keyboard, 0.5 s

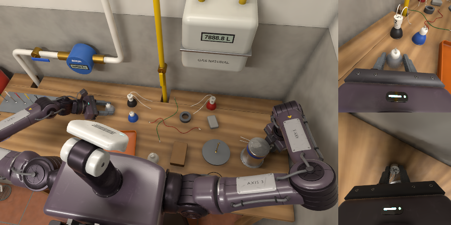R 396 960 426, 4 100 2, 35 0 -94, 26. L -325 959 636, 77 56 29, 36 0 -93, 48. Camera 1756, -3 85 53, 100 4 0

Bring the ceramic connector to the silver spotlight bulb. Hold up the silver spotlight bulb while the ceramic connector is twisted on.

R> a1 r18 w1 x26 L> d1 r10 s1 x10
